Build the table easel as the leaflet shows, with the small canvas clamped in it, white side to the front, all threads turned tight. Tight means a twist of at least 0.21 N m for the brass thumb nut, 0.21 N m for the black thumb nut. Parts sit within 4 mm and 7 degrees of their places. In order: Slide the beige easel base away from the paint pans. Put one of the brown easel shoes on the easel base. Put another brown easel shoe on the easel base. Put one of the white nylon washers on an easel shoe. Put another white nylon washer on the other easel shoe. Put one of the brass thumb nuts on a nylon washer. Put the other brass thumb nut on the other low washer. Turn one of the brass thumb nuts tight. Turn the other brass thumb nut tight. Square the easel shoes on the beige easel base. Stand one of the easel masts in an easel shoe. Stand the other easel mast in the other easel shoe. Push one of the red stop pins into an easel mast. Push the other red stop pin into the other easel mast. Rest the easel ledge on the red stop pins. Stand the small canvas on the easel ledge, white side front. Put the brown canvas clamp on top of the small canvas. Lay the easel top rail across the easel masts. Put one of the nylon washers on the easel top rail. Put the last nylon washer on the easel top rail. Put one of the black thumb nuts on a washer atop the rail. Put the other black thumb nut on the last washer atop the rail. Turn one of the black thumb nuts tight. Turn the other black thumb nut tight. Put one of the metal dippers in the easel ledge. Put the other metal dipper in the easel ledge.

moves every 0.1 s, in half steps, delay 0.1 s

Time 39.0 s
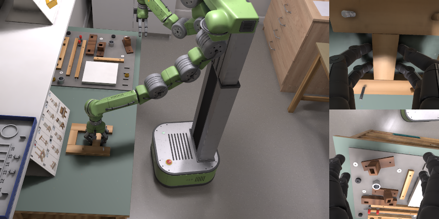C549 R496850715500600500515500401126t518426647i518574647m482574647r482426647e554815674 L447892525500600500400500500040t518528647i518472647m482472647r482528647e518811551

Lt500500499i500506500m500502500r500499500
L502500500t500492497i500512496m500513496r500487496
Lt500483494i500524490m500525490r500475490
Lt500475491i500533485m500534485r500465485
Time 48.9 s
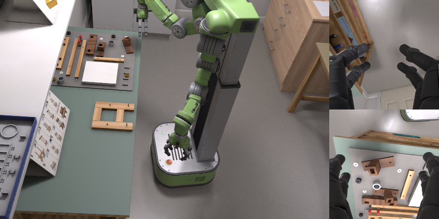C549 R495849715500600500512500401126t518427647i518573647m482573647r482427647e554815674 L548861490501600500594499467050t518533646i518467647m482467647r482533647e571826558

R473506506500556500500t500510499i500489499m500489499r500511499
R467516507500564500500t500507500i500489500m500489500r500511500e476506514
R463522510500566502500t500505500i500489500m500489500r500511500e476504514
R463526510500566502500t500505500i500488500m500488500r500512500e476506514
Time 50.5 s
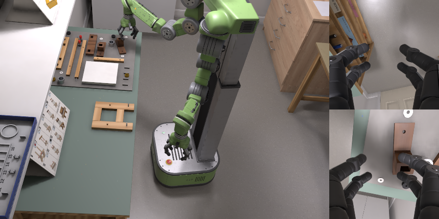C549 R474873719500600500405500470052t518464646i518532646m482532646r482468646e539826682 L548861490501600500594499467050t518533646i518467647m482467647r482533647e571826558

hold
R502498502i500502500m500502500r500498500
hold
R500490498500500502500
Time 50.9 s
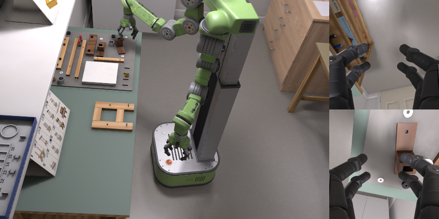C549 R474873720500600500405500470054t518464647i518534647m482534647r482466647e539826682 L548861490501600500594499467050t518533646i518467647m482467647r482533647e571826558

R493476491
R477472479499500504500
R456482464499502506500
R452500463497502507500
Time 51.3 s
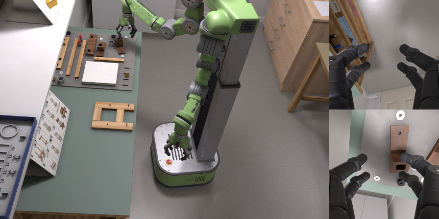C549 R470869717498600499405498470054t518464647i518535647m482535647r482465647e538825682 L548861490501600500594499467050t518533646i518467647m482467647r482533647e571826558

R465520473
R484524486499500504500
hold
R502502500
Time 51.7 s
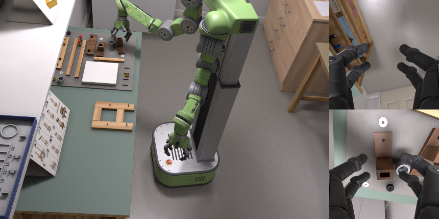C549 R463872711495600498405495471054t518465647i518535647m482535647r482465647e535826681 L548861490501600500594499467050t518533646i518467647m482467647r482533647e571826558

hold
hold
R504520499
R504542499500502500500
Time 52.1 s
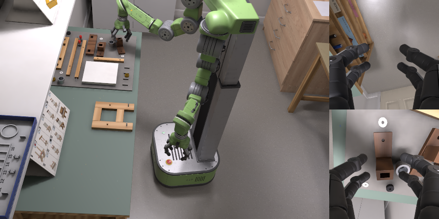C549 R463873711494600498405494471054t518464647i518535647m482535647r482465647e535826681 L548861490501600500594499467050t518533646i518467647m482467647r482533647e571826558

R504556501
R502558502 L502498502
R502556502e506506497
R504548501
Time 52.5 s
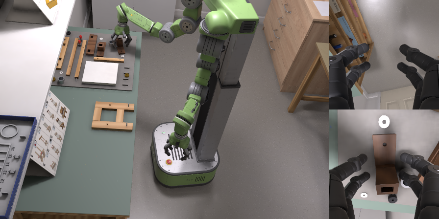C549 R464885711495600498404495471054t518465647i518535647m482535647r482465647e536830681 L548861490501600500594499467050t518533646i518467647m482467647r482533647e571826558

R510530502
R517516503
hold
hold
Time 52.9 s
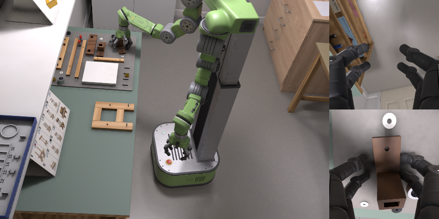C549 R466890712495600498404494471055t518465647i518535647m482536647r482465647e538830680 L548861490501600500594499467050t518533646i518467647m482467647r482533647e572826558

R502500500t500500499
Rt500506499i500495500m500495500r500505500
hold
Rt500505500i500495500m500499500
Rt500504500i500495500m500502500r500505500
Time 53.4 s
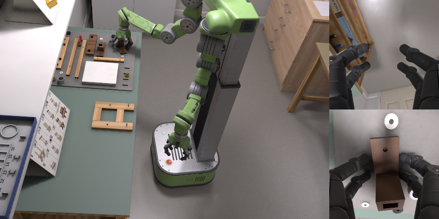C549 R466891712495600498404495471048t518469646i518532647m482533647r482468647e539831680 L548861490501600500594499467050t518533646i518467647m482467647r482533647e571826558

Rt500504500i500495500r500505500
Rt500504500i500495500r500505500
Rt500499500i500500499r500505500
Rr500505500
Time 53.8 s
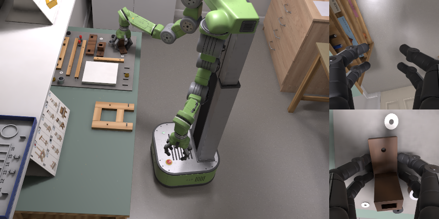C549 R466891712495600498404494471041t518472647i518529647m482535647r482473647e539831680 L548861490501600500594499467050t518533646i518467647m482467647r482533647e572826558

Rt500501500i500497500m500498500r500501500
Rt500512497i500483496m500484497r500514496
Rt500521493i500470490m500471491r500527489
Rt500526490i500462484m500464487r500535484
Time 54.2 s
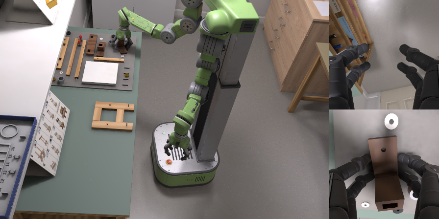C549 R466891712495600498404494471041t518472646i518529647m482533646r482475647e539831680 L548861490501600500594499467050t518533646i518467647m482467647r482533647e572826558

Rm500466487r500534484
Rm500467488
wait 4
R502498502
hold
hold
hold
R502478500
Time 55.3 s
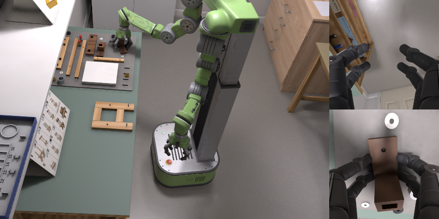C549 R466891712495600498404494471038t518474646i518528646m482530646r482476646e539831680 L548861490501600500594499467050t518533646i518467647m482467647r482533647e572826558

R502454500
R501434492500496500500
R504428477500490498500
R506434438500478498500
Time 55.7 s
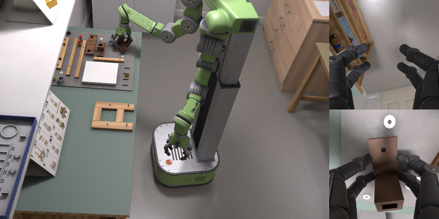C549 R466883711494600498405494470038t518474646i518528646m482530646r482476646e539829680 L548861490501600500594499467050t518533646i518467647m482467647r482533647e572826558

R509448401500468498500
R511466379500464498500
R513476375500464498500
R512484373500466498500
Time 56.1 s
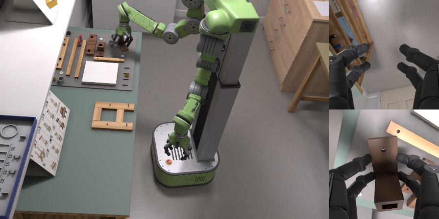C549 R468872694496600498412495452038t518474646i518528646m482530646r482476646e542827674 L548861490501600500594499467050t518533646i518467647m482467647r482533647e572826558

R510486371500466500500
R512490371498468500500
R512492373498468498500
R512496373498468498500
